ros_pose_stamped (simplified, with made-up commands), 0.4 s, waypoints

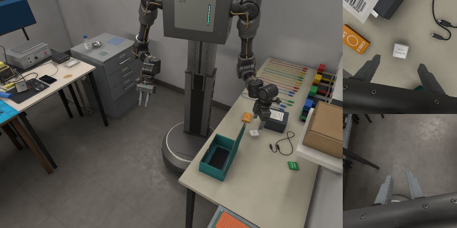R 385 -219 134, 57 0 -82, 0 -100 0, 30. L 286 440 105, 0 0 -100, 92 39 -1, 80. Base. Camera 1287 326 997, -68 -28 -68, -36 93 -2
right_pose: {position: {x: 0.3852, y: -0.2191, z: 0.1341}, orientation: {x: 0.954, y: 0.002, z: 0.299, w: 0.000}}
right_gripper: {position: 0.0296}
left_pose: {position: {x: 0.2858, y: 0.4397, z: 0.1048}, orientation: {x: -0.553, y: -0.833, z: 0.002, w: 0.001}}
left_gripper: {position: 0.0803}
base: {forward: 0.0000, left: 0.0000, turn_left: 0.000}

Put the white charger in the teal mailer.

right_pose: {position: {x: 0.3850, y: -0.2191, z: 0.1342}, orientation: {x: 0.954, y: 0.002, z: 0.299, w: 0.000}}
left_pose: {position: {x: 0.2881, y: 0.4393, z: 0.0144}, orientation: {x: -0.549, y: -0.836, z: 0.001, w: 0.001}}
left_gripper: {position: 0.0643}
